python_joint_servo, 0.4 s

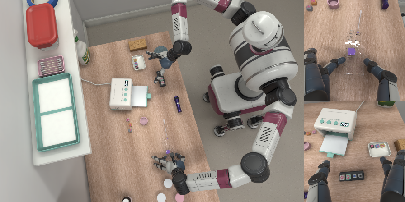R joints 133 37 68 122 55 73 4, 663 -137 120, 63 -3 -77, -2 -100 2, 126, tips 0 -73 145, 23 102 130, 0 73 147, -23 102 129. L joints 129 51 45 67 -24 -65 -12, 680 346 31, 0 -62 -79, -100 0 0, 45, tips 0 33 145, 23 -93 137, 0 -30 146, -23 -91 139. Torso joints 78. Camera 793 472 1360, -6 -32 -94, -97 23 -2
right.servo_j([2.321, 0.653, 1.182, 2.136, 0.954, 1.277, 0.076])
right.gripper.move(0.126)
right.move_thumb(0.000, -0.073, 0.145)
right.move_index(0.023, 0.102, 0.130)
right.move_middle(0.000, 0.073, 0.147)
right.move_ring(-0.023, 0.102, 0.129)
left.servo_j([2.255, 0.894, 0.786, 1.168, -0.421, -1.135, -0.218])
left.gripper.move(0.045)
left.move_thumb(0.000, 0.033, 0.145)
left.move_index(0.023, -0.093, 0.137)
left.move_middle(0.000, -0.030, 0.146)
left.move_ring(-0.023, -0.091, 0.139)
torso.move(0.078)

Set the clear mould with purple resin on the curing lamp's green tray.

right.servo_j([2.411, 1.000, 1.150, 2.316, 0.945, 1.144, -0.197])
right.move_thumb(0.000, -0.076, 0.145)
right.move_index(0.023, 0.103, 0.129)
right.move_middle(0.000, 0.074, 0.147)
right.move_ring(-0.023, 0.102, 0.130)
left.servo_j([2.318, 0.906, 0.775, 1.190, -0.432, -1.165, -0.182])
left.gripper.move(0.030)
left.move_thumb(0.000, 0.021, 0.142)
left.move_index(0.023, -0.082, 0.143)
left.move_middle(0.000, -0.013, 0.142)
left.move_ring(-0.023, -0.084, 0.142)
